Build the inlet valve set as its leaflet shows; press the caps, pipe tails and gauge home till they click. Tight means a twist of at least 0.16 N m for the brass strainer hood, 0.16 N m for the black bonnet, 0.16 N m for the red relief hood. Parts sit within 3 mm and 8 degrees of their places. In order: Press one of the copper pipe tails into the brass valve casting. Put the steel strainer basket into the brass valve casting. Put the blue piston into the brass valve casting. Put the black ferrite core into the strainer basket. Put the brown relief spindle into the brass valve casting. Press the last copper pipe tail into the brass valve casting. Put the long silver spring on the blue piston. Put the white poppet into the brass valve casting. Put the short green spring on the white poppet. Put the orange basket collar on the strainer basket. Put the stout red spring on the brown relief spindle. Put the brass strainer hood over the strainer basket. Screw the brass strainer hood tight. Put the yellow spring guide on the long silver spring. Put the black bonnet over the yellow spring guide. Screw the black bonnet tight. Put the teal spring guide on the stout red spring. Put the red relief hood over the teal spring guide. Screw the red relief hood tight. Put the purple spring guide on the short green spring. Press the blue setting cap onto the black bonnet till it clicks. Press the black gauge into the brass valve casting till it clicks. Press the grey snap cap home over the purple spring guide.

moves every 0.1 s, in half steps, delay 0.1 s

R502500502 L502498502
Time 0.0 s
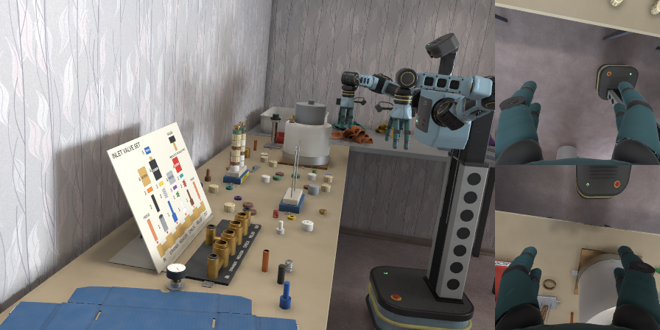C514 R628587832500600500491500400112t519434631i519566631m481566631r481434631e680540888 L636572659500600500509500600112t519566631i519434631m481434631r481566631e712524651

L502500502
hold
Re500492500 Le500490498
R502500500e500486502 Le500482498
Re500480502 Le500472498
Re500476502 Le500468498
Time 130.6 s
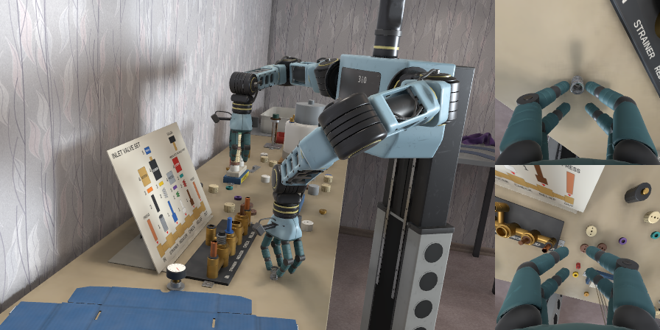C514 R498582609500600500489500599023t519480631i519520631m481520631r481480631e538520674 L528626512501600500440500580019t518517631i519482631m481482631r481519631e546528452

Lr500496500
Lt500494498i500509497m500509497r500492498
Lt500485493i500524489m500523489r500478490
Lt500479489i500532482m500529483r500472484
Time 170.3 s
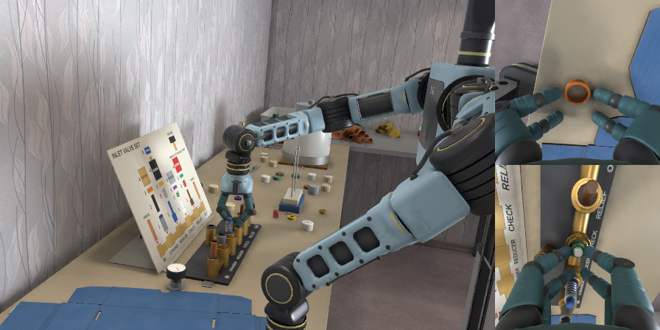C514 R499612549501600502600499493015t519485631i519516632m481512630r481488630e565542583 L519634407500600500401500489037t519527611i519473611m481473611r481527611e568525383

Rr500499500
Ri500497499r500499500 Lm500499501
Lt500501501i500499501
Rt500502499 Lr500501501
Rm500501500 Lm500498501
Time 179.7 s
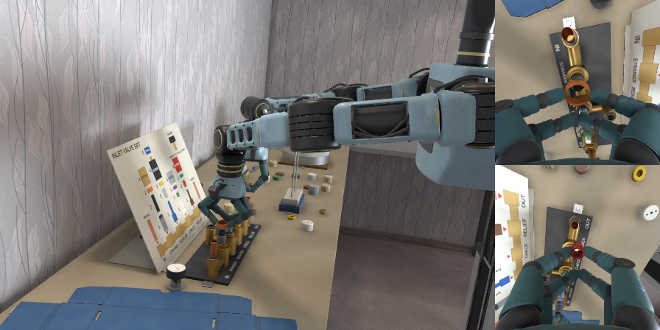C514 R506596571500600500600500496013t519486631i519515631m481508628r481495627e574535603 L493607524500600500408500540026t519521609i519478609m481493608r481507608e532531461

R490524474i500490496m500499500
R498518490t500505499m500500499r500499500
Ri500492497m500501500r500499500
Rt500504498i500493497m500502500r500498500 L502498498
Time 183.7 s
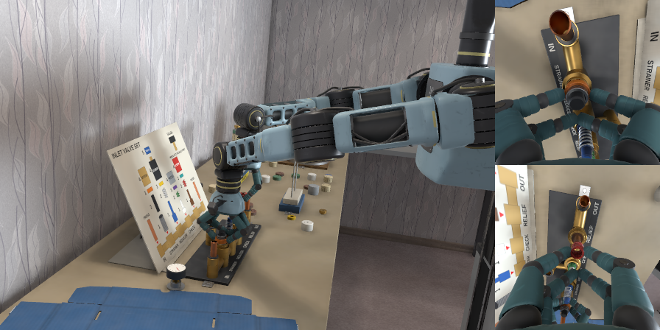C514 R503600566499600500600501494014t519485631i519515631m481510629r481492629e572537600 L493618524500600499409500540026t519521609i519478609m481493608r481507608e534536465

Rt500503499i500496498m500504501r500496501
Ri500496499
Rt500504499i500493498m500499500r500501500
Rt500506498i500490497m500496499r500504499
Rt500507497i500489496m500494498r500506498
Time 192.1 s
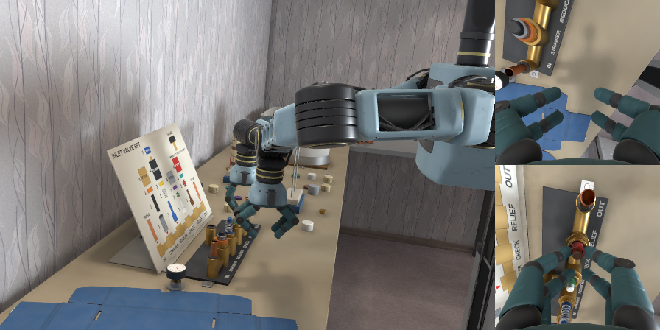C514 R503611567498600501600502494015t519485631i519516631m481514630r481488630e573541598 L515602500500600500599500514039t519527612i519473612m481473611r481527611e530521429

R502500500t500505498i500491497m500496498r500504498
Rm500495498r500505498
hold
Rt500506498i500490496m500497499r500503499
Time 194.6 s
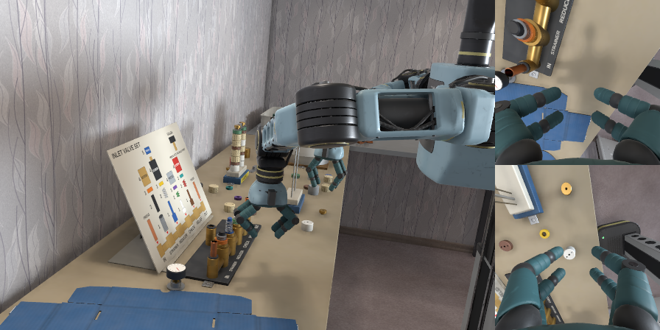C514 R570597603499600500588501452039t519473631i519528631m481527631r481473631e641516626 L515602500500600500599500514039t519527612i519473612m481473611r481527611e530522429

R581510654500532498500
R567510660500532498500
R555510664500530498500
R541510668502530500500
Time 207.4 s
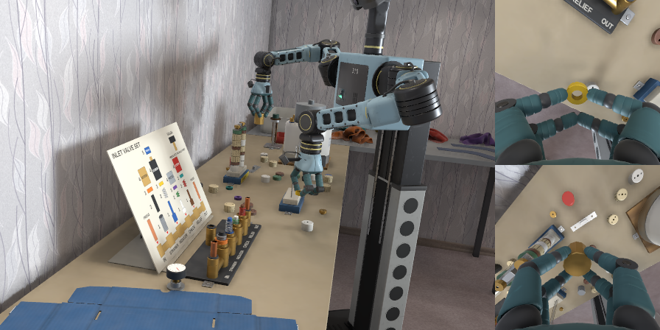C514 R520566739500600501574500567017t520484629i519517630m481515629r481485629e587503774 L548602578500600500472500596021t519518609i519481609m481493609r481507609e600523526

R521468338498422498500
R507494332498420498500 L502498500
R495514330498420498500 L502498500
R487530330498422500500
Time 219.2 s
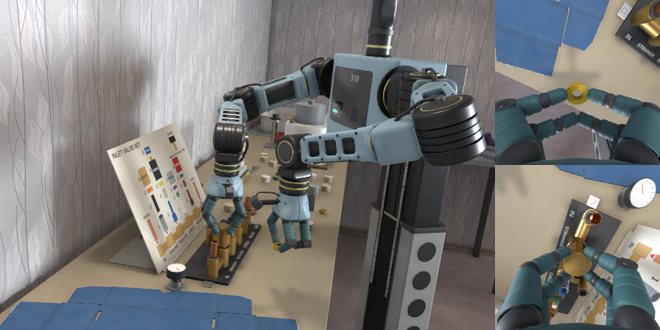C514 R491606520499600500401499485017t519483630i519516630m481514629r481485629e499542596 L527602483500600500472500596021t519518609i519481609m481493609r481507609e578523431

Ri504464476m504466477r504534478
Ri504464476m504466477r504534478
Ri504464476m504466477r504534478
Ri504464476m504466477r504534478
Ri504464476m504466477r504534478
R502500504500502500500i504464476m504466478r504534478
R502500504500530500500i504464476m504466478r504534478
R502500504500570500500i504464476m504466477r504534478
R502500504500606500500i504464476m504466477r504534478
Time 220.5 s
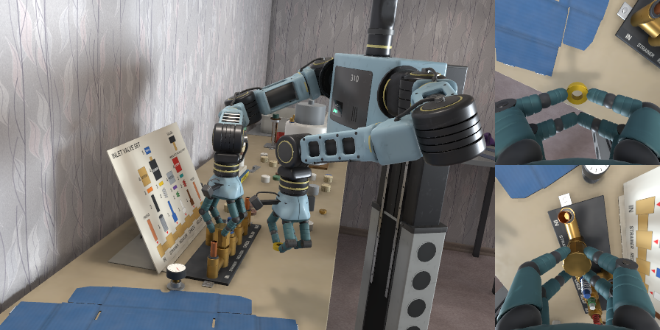C514 R491606520500600501422499562017t519483630i519516630m481514629r481485629e500546596 L527602483500600500472500596021t519518609i519481609m481493609r481507609e578523431

R500500504500640500500i504464476m504466478r504534478
R500500504500640500500i504464476m504466478r504534478
R500500504500640500500i504464476m504466477r504535477
R500500504500640502500i504464476m504466477r504535477
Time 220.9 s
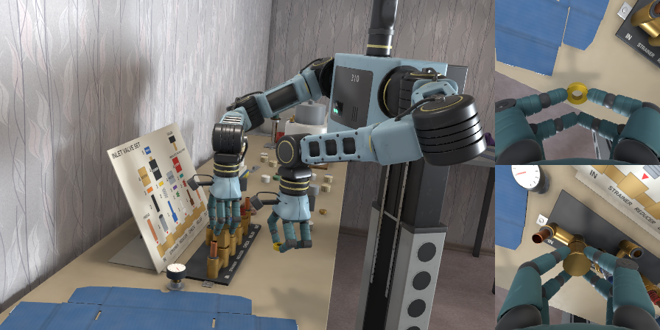C514 R491606520500600500486500599017t519483630i519516629m481514629r481485630e502549596 L527602483500600500472500596021t519518609i519481609m481493609r481507609e578523431

R500500504500640502500i504464476m504466477r504535477
R498500504500640502500i504464476m504466477r504535477e518530494
R498500504500640500500i504464476m504466477r504535477
R498500504500640500500i504464476m504466477r504535477
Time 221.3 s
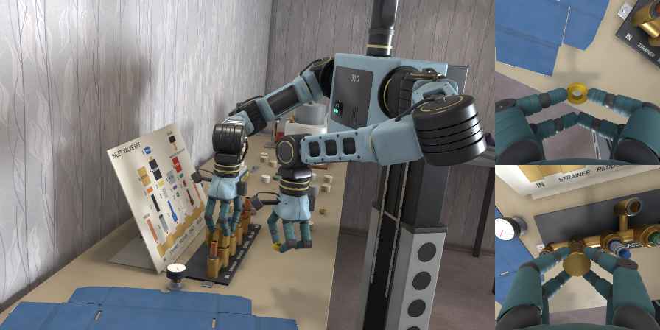C514 R491606520500600500557500582017t519483630i519516630m481514629r481485630e504553596 L527602483499600500472500596021t519518609i519481609m481493609r481507609e577523431

R498500506500640500500i504464476m504466477r504535477
R498500506500640502500i504464476m504466477r504535477
R498500506500640502500i504464476m504466477r504535477
R498500506500640500500i504464476m504466477r504535477
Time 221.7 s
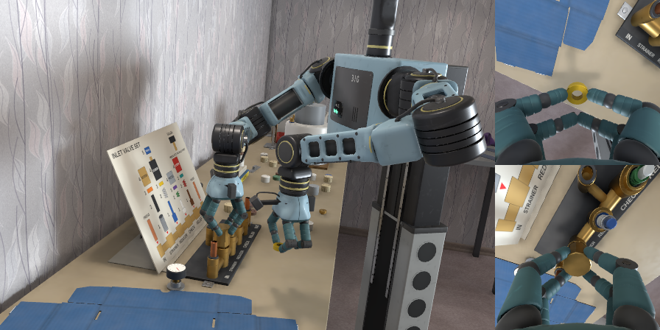C514 R491606520500600500598500521017t519483630i519516630m481514629r481485629e507557595 L527602483499600500472500596021t519518609i519481609m481493609r481507609e577523431

R500500506500640500500i504464476m504466477r504534477e514516492
R500500508500640500500i504464476m504466477r504534477e506506496
R500500508500640500500i504464476m504466477r504534477e504502498
R500500508500640502500i504464476m504466477r504535477e508508496
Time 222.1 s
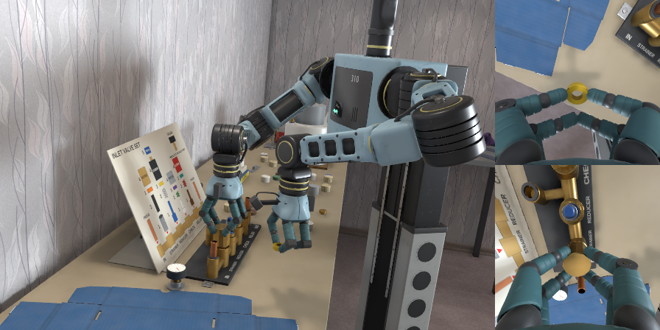C514 R491606520500600500586500448017t519483630i519516630m481515629r481485629e509559595 L526602483500600500472500596021t519518609i519481609m481493609r481507609e577523431

R500500508500638500500i504464476m504466477r504534478
R502500508500610500500i504464476m504466477r504534478
R502500508500570500500i504464476m504466477r504534478
Ri504463476m504466477r504534478
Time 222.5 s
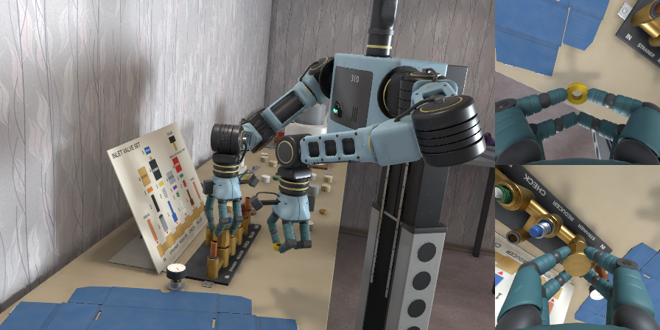C514 R491606520500600500539500408017t519483630i519516630m481515629r481485629e511561594 L527602483500600500472500596021t519518609i519481609m481493609r481507609e577523431

Ri504463476m504466477r504534478
Ri504463476m504466477r504534478
Ri504464476m504466477r504534478
R502498504500500500500i504464476m504466477r504534478
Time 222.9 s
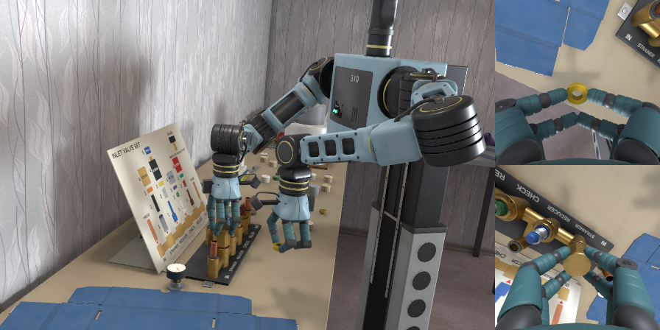C514 R491606520500600500533500406017t519483630i519516630m481515629r481485629e511562594 L527602483500600500472500596021t519518609i519481609m481493609r481507609e577523431

Ri504464476m504466477r504534478
Ri504464476m504466477r504534478
Ri504464476m504466477r504534478
Ri504464476m504466477r504534478
R502498504500500500500i504464476m504466477r504534477
Ri504464476m504466477r504534477
Ri504464476m504466477r504535477
Ri504464476m504466477r504534478
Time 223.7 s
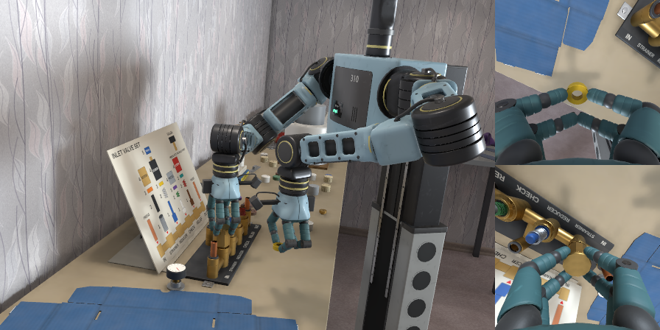C514 R491606520500600500533500405017t519483630i519516630m481515629r481485629e512562593 L527602483500600500472500596021t519518609i519481609m481493609r481507609e578523431

Rt499513495i502476488m502477488r502523488
R502500506500496500500t500502500i501496499m501496499r501504499
R502500508500492502500t500498500i500502500m500502500r500498500
Rt500496500i500503500m500503500r500496500
R502502508500492500500t499492500i500506500m500507500r500492500
R504502506500492500500t499491501i500507501m500509501r500490501
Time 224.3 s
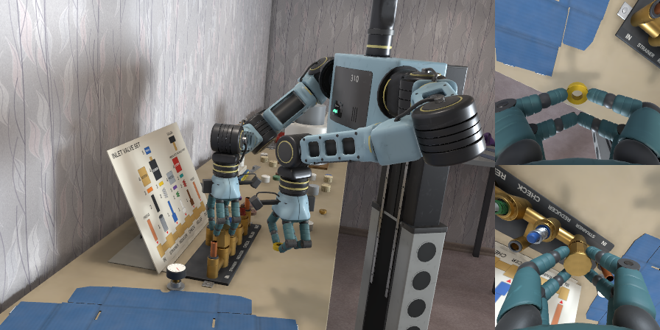C514 R491606520500600500535500406024t519480630i519521630m481519630r481482630e511562594 L527602483500600500472500596021t519518609i519481609m481493609r481507609e578523431

R502500504500476500500t499494501i500508501m500509501
R502498502500436500500i500505501m500508501
R502498502500394500500i500502500m500503500
R502498502500366500500
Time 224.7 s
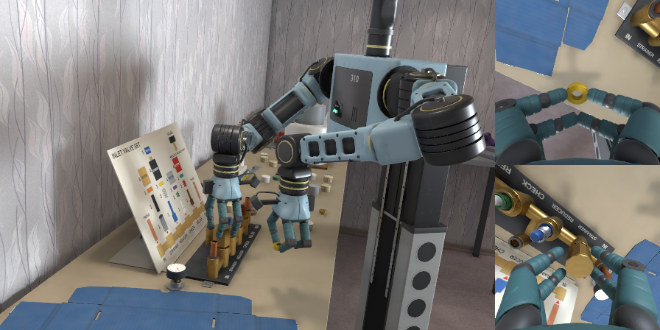C514 R491607521500600500552500414039t518473631i519528631m481528631r481473631e510560595 L527602483500600500472500596021t519518609i519481609m481493609r481507609e578523431

R502500502500352500500m500499500
R502500502500348500500
R502498502500346500500
R500498504500348500500
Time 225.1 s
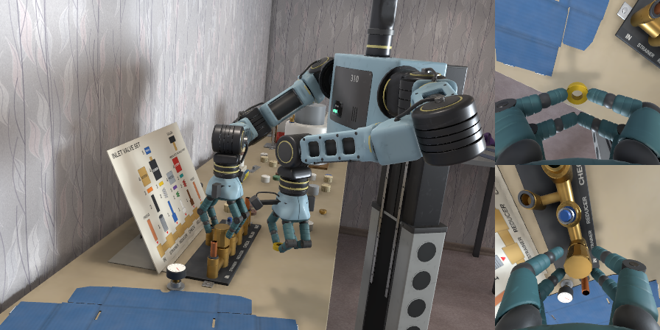C514 R491607521499600500597501476038t518473631i519528631m481528631r481473631e506555596 L527602483500600500472500596021t519518609i519481609m481493609r481507609e578523431

R500498504500348498500e484474502
R500498504502346498500
R502498502502346500500
R502498502500346500500
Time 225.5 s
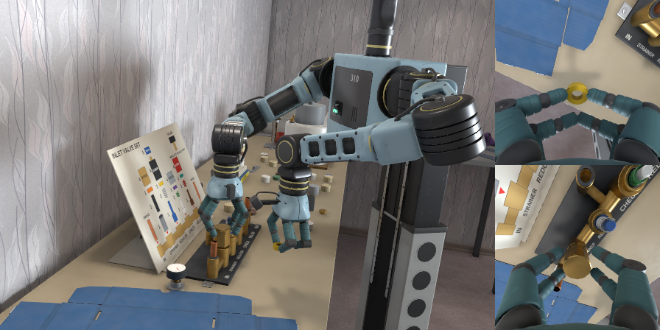C514 R491607521500600501583500555038t518473631i519528631m481528631r481473631e503551596 L527602483500600500472500596021t519518609i519481609m481493609r481507609e578523431

R502500502500346500500
R502500504500346498500
R500498504500346498500
R500498504500346498500
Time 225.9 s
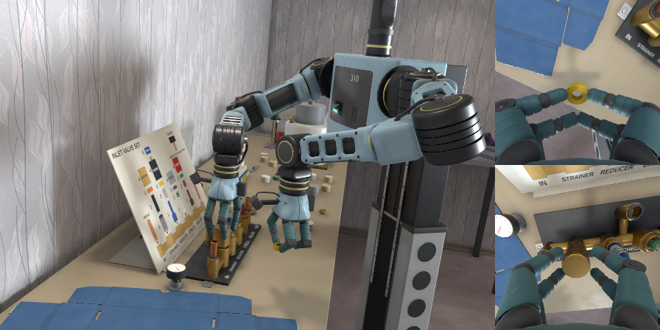C514 R491607521500600501515499599038t518473631i519528631m481528631r481473631e501546596 L527602483500600500472500596021t519518609i519481609m481493609r481507609e578523431

R500498502500346498500
R500498502500346500500
R502498502500346500500e494486498
R502498502500348500500
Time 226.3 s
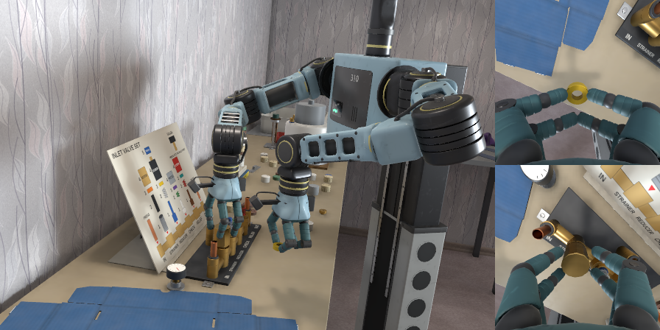C514 R491607521500600501437499578038t518473631i519528631m481528631r481473631e499542596 L527602483500600500472500596021t519518609i519481609m481493609r481507609e578523431

R502500504500348498500
R500498502500346498500
R502498502500346498500
R502498502500346498500
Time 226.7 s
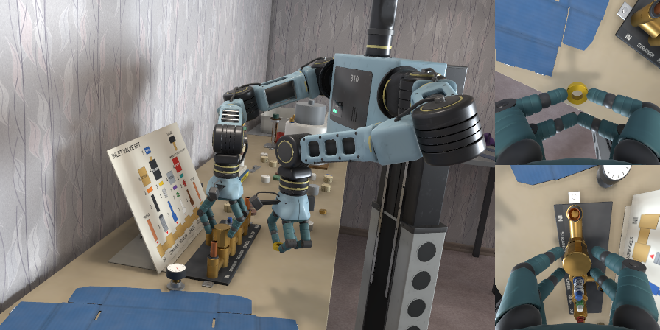C514 R491607521500600501400500507038t518473631i519528631m481528631r481473631e498540596 L527602483500600500472500596021t519518609i519481609m481493609r481507609e578523431

R502498502500364498500
R502500504500406500500
hold
hold
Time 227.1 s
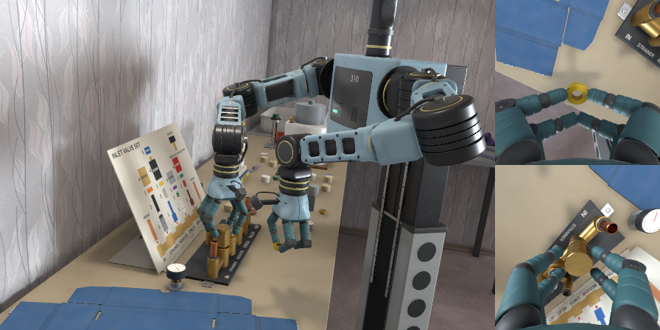C514 R491607521500600501418500443038t518473631i519528631m481528631r481473631e497538596 L527602483500600500472500596021t519518609i519481609m481493609r481507609e578523431

R500498502
hold
hold
hold
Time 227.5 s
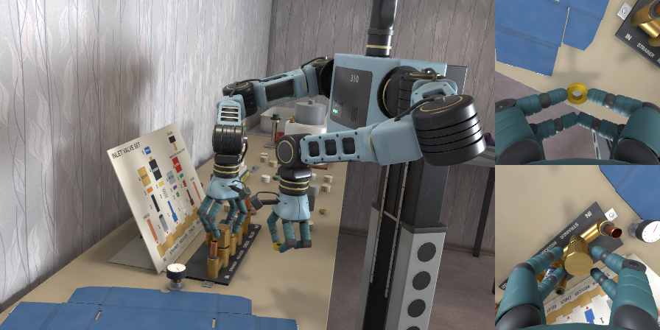C514 R491607521500600501421500439038t518473631i519528631m481528631r481473631e497538596 L527602483500600500472500596021t519518609i519481609m481493609r481507609e578523431

R502500500t500509500i500491500m500491500r500509500
R502500498500502500500t500505499i500493499m500493499r500507499
R502500498500504500500t500519493i500471489m500471489r500529489
R502498500500512500500t500505500i500496500m500496500r500504500
R502498502498546500500t500501501i500497500m500499501r500501501
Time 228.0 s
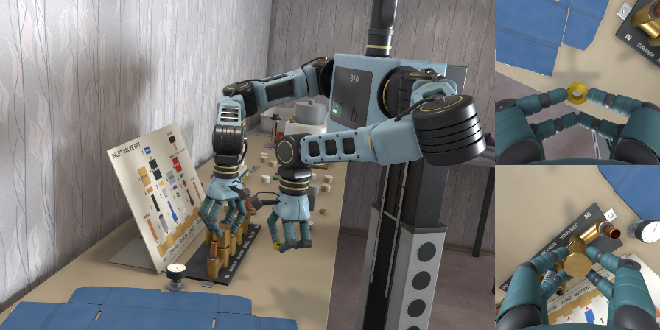C514 R491607520500600501419500441022t518480630i519519630m481516629r481484629e498538595 L527602483500600500472500596021t519518609i519481609m481493609r481507609e578523431

R502498500498586500500t500518493i500472487m500477490r500524489
R502500500498618500500t500533480i500453465m500457468r500544467
R502500500500634500500t500537474i500450455m500453458r500548456
R502498500500640500500t499534478i500452460m500457464r500544462
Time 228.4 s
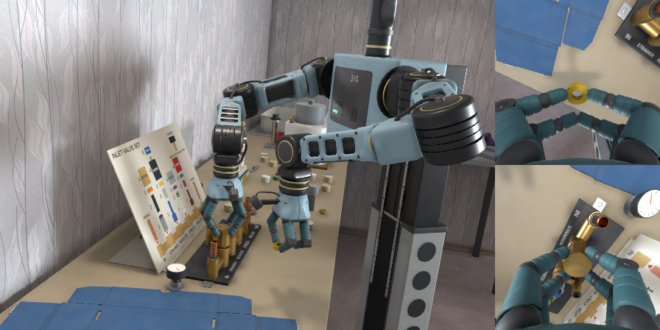C514 R491607521500600500401500489017t520484628i519517630m481513628r481486629e498539596 L527602483500600500472500596021t519518609i519481609m481493609r481507609e578523431

R502496500500642500500t498530482i500454463m500460468r500542465e508522502
R502496500498642500500i500455464m500461469r500542466
R502496500498642500500t498529483r500541466
R500496500500642500500
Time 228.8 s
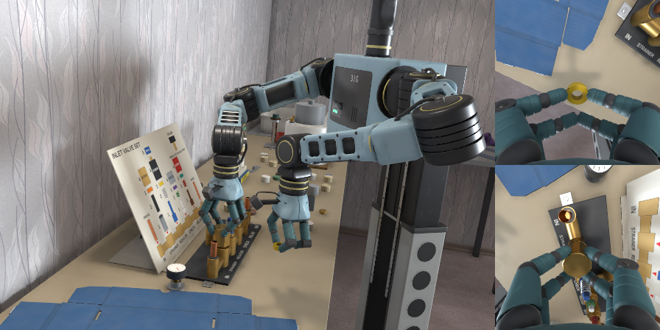C514 R491607521500600500421500561017t521484628i519517630m481512628r481486629e499543596 L527602483500600500472500596021t519518609i519481609m481493609r481507609e578523431

R500496500500642500500
R500496500500642500500m500462470r500541467
R498496500500642500500
R498496500500642500500
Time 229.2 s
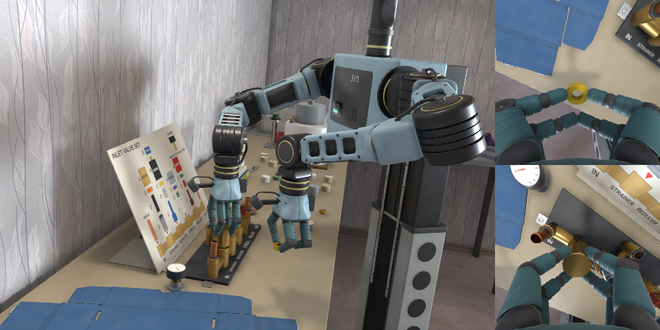C514 R491607520500600500485500599016t521484628i519517630m481512628r481486629e500545596 L527602483500600500472500596021t519518609i519481609m481493609r481507609e578523431

R498496500500644500500
R498496502500644502500e514526498
R498496502500644502500t497528484i501455465m501462471r501541468
R498496502500642502500
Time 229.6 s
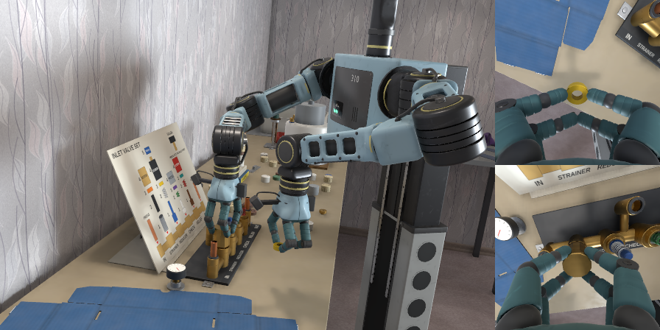C514 R491607520500600500558500582017t521484628i519517630m481512628r481486629e502549596 L527602483500600500472500596021t519518609i519481609m481493609r481507609e578523431

R498496504500642500500
R498496504500642500500
R498496504500642500500
R498496504500642502500i501456465m501462471r501540468
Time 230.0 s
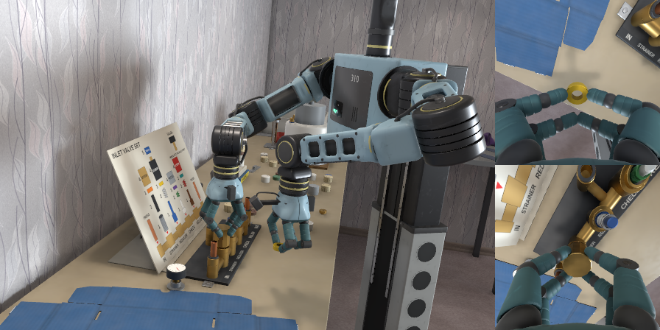C514 R491607520501600500598499519017t520484628i519517630m481512628r481487629e504553596 L527602483500600500472500596021t519518609i519481609m481493609r481507609e578523431

R500496506500642502500i501456465m501462471r501540468
R500496506500644500500i501456465m501462471r501540468e522530494
R500496506500644500500i501455465m501462471r501540468
R502496506500642500500i501455465m502462471r501540468
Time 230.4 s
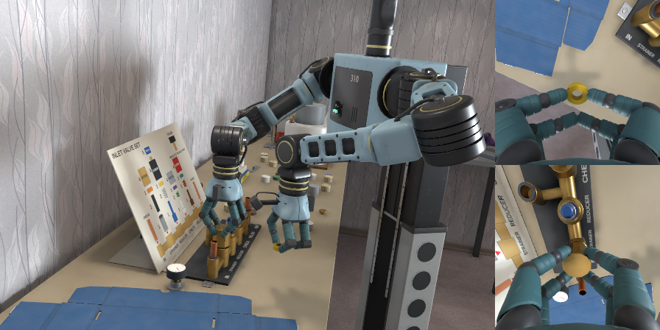C514 R491607520501600500584499446017t520484628i519517630m481512628r481487629e508557595 L526602483500600500472500596021t519518609i519481609m481493609r481507609e578523431

R502496506500636500500i502455464m502462471r502540468
R502496506500600500500i502455464m502462471r502540468
Ri502455464m502462471r502540468
R504496506502526500500i502455464m502462471r502540468
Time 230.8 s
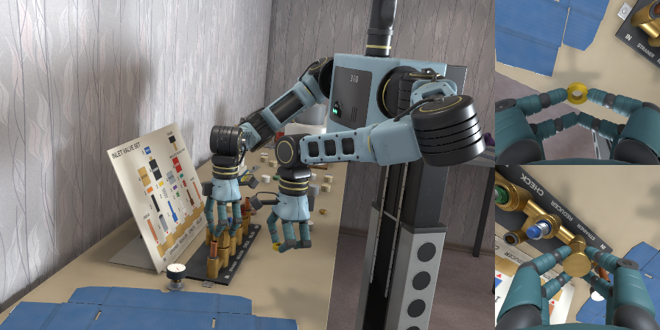C514 R491607520500600499539499408017t520484628i519517630m481512628r481487629e510561594 L526602483500600500472500596021t519518609i519481609m481493609r481507609e578523431

Ri502455464m502462471r502540468
Ri502455464m502462471r502540468
Rt497528484i502455464m502462471r502540468
Rt498522489i502463476m502469480r502533478
